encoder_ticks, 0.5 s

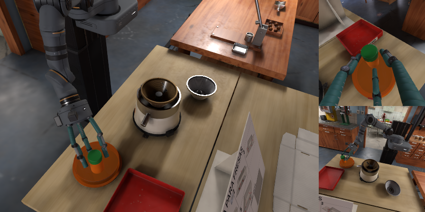R joints 94 -30 61 102 126 41 -25, 403 -609 90, 64 -40 -65, -18 -91 38, 70. Torso joints 807. Camera 738 -919 835, -24 63 -74, 90 42 7
3117,1705,2737,3206,3480,2511,1765,70,807

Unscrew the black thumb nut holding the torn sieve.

3133,1695,2704,3253,3481,2526,1747,70,807
